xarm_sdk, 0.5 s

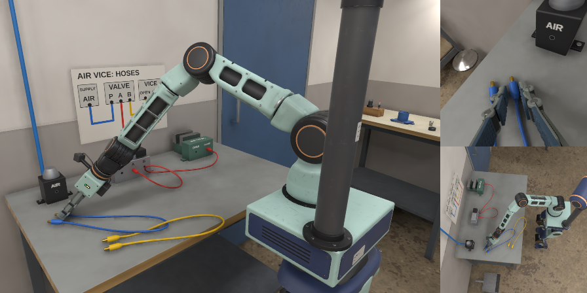R 649 391 24, 48 47 -74, 70 -71 0, 23. Base. Camera -303 623 540, 69 -65 -32, -68 -73 1
arm.set_servo_cartesian([649.0, 390.8, 23.8, 180.0, -42.2, 44.7])
arm.set_gripper_position(140)
base.move(0.0, 0.0, 0.0)

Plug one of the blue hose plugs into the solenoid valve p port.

arm.set_servo_cartesian([649.5, 389.7, 20.6, 180.0, -42.2, 44.7])
arm.set_gripper_position(0)
